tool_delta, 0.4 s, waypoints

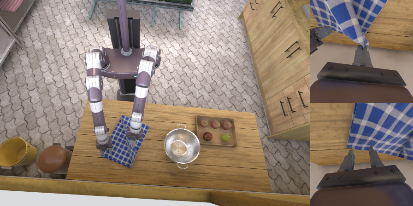R -226 1165 168, 6 88 -46, 99 0 13, 45. L -47 1064 205, -10 83 -56, 98 0 -18, 2. Camera 1208, 8 90 43, 100 -9 0

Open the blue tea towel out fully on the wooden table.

R501497518519488532500 L500500500500500500498
